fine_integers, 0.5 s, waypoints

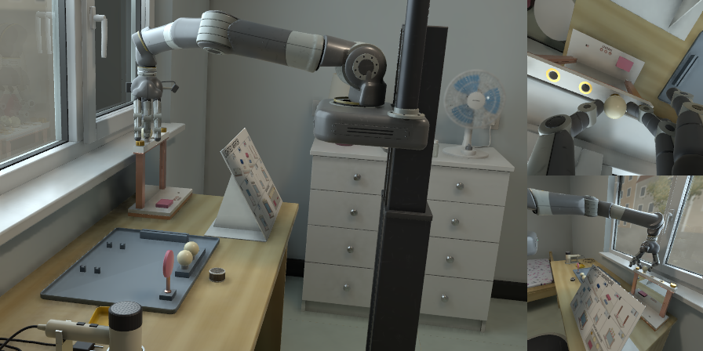R 724 -219 274, 0 0 -100, -35 93 0, 36, tips 0 -31 176, 30 94 176, 0 29 178, -30 95 176. Base. Camera 86 1724 653, 12 -96 -25, -99 -14 5
72395,-21870,27357,-5660,30878,-7,3630,0,-3104,17574,3034,9413,17630,0,2857,17823,-3034,9507,17585,0,0,0

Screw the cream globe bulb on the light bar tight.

72344,-21843,27382,-14180,28003,2,4562,0,-3568,17583,3034,10813,16930,0,3331,17829,-3034,10991,16783,-6,1,1
